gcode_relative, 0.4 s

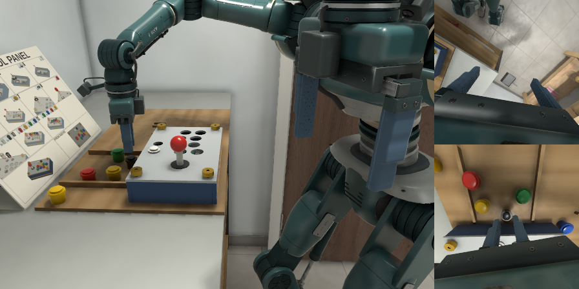R 516 -207 74, 0 0 -100, -19 -98 0, 27. L 335 290 256, 0 0 -100, 0 100 0, 110. Base. Camera 546 537 401, -29 -86 -42, -95 32 -1

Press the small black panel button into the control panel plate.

T1 G91 G1 X0.2 Y0.0 Z-19.4
